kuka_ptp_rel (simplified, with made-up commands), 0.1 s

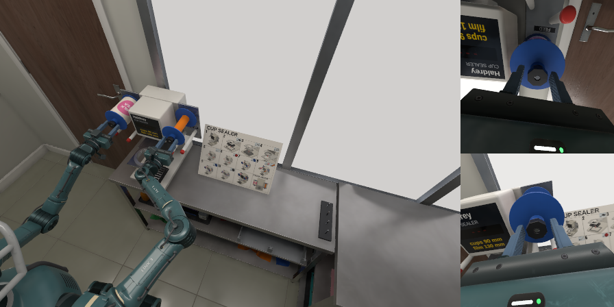R joints 99 29 -103 84 4 -60 -84, 727 -154 316, 99 -11 0, -11 -99 5, 49. L joints 55 8 -21 76 0 -39 15, 759 155 313, 99 -10 0, 10 99 13, 48. Torso joints 340. Base. Camera 88 -557 1077, 63 12 -76, 22 -98 3

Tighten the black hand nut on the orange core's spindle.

R: PTP_REL {A1 -0.05, A2 -0.07, A3 0.05, A4 -0.09, A5 -0.01, A6 0.01, A7 -0.03}
